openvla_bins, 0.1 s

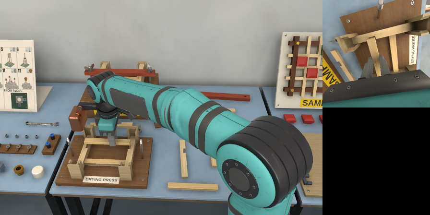R -167 113 1029, 2 78 63, -7 63 -78, 19. Camera 802, -2 -78 -63

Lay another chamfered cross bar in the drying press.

128 131 130 128 128 128 25
